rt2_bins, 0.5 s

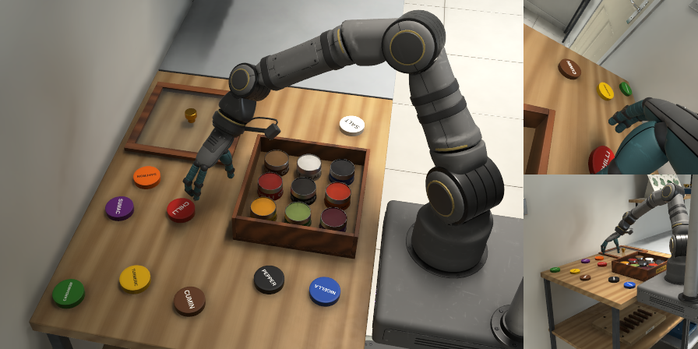R 515 -32 919, 1 2 -100, 62 79 3, 75, tips 13 -5 105, 18 83 106, 3 83 105. Base. Camera 233 846 1887, 14 -68 -72, -98 -20 -1

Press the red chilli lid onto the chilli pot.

0 168 128 85 126 130 135 18 128 128 128 128 128 128 128 128 128 128 128 128
